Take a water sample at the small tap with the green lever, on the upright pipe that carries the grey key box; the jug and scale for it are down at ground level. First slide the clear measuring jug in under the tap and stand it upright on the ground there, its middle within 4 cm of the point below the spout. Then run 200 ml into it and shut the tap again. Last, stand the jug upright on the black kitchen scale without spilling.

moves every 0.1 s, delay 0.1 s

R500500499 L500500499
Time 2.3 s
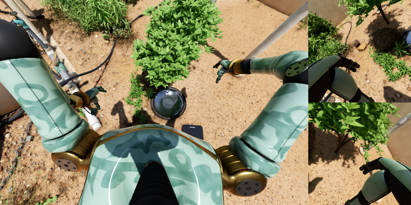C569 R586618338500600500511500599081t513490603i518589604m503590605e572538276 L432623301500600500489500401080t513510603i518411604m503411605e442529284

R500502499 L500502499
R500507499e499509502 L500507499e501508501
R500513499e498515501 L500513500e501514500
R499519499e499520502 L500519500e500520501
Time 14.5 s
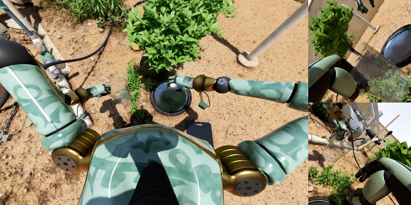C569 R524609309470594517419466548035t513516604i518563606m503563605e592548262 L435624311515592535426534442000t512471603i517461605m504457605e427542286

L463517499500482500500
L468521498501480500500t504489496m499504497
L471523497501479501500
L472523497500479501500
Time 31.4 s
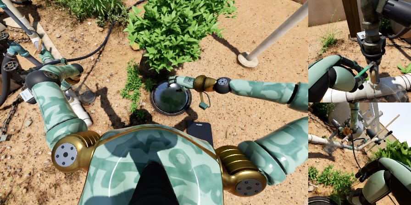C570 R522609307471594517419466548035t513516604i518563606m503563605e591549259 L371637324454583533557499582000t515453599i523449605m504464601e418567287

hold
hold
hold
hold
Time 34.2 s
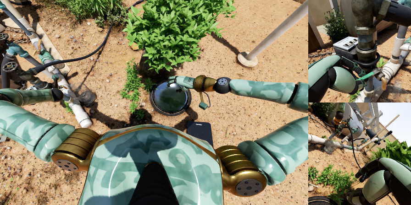C570 R522609307470594517419466548035t513516604i518563606m503563605e591549259 L362636314486582556597499526000t513462603i518457603m504467599e402556265

L491493495i499511494
Lt504476487i500511495
L493494496500498501500t504475487i500509496m500496502
L499493497500493501500t503484492i501502498m500490504
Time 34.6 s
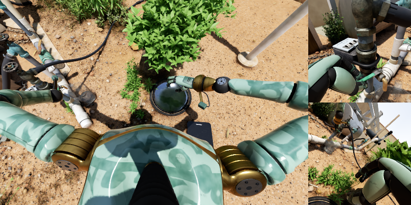C569 R524609309470594517419466547035t513516604i518563606m503563605e592548262 L364635315485582555596500527000t512466604i515459602m504468599e404556266

L504493499500488501500t501503499i501490502m499480506
L503494499500491500500t500518501i501481503m499471507
L502494499t500521501i501481503m499477505e500500500
R501500500 L502498501t500518500m500486501
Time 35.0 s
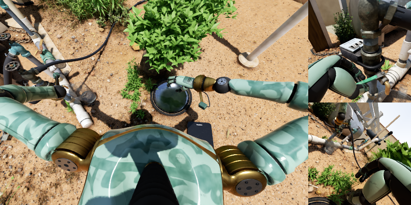C569 R524609309470594517419466547035t513516604i518563606m503563605e593548262 L365633315478582553593500538023t513478604i517442605m503443605e406555269

R501500500 L502500502t500508500
L502500501t500501500
R501500499 L503497499
L506486492500501501500
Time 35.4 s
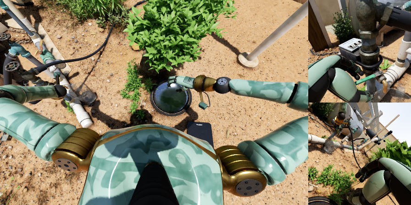C569 R524609309471594517419466548035t513516604i518563606m503563605e593548262 L366633316478582553593500537036t513485604i517437606m504437605e406555269

L511477486499502502500
L518479489495509505500
L522487495492517509500
L522494501491521510500
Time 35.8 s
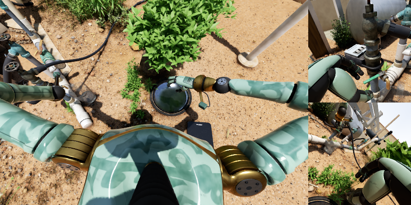C569 R524609309470594517419466548035t513516604i518563606m503563605e592548262 L373625312479583551597510523035t513485604i517437606m504437605e409546267

R500499500 L520500504491522510500
L515507504491521510500
L510513506492521510500
L508517506491522510500
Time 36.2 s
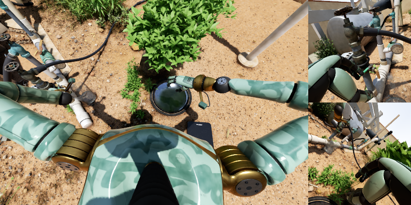C569 R524609309470594517419466548035t513516604i518563606m503563605e592548262 L380628314482587546596526488035t513485604i517437606m504437605e409548270

L508518506491521510500
L508517506492521510500
L508516506492521510500
L508516506491521510500e497515503
